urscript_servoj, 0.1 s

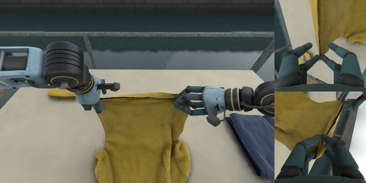R joints 100 90 -100 138 -74 35 161, 416 -147 253, 42 72 -56, 31 46 83, 0, tips 19 -3 131, 19 6 133, -19 8 134, -19 -6 132. L joints 119 50 -105 130 -95 79 -99, 432 137 247, 41 0 -91, -91 0 -41, 40, tips 19 28 131, 19 -28 131, -19 -8 130, -19 9 130. Torso joints 692. Base. Head 0 46. Camera 133 -1 593, 70 0 -72, 0 -100 0
servoj([1.7384, 1.5794, -1.7523, 2.4153, -1.2848, 0.6150, 2.8131]) # right
rq_move(255) # right
set_thumb([0.019, -0.003, 0.131]) # right
set_index([0.019, 0.006, 0.133]) # right
set_middle([-0.019, 0.008, 0.134]) # right
set_ring([-0.019, -0.006, 0.132]) # right
servoj([2.0822, 0.8682, -1.8331, 2.2768, -1.6518, 1.3857, -1.7334]) # left
rq_move(165) # left
set_thumb([0.019, 0.028, 0.131]) # left
set_index([0.019, -0.028, 0.131]) # left
set_middle([-0.019, -0.008, 0.130]) # left
set_ring([-0.019, 0.009, 0.130]) # left
set_torso([0.692])
set_base([0.000, 0.000, 0.0000])
set_head([-0.0008, 0.7993])

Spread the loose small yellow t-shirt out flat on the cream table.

servoj([1.7303, 1.5596, -1.7588, 2.3963, -1.2907, 0.6032, 2.8101]) # right
set_thumb([0.019, 0.018, 0.117]) # right
set_index([0.019, -0.030, 0.107]) # right
set_middle([-0.019, -0.031, 0.107]) # right
set_ring([-0.019, 0.030, 0.107]) # right
servoj([2.0716, 0.8635, -1.8408, 2.2607, -1.6641, 1.3767, -1.7425]) # left
rq_move(164) # left
set_middle([-0.019, 0.002, 0.125]) # left
set_ring([-0.019, -0.003, 0.124]) # left
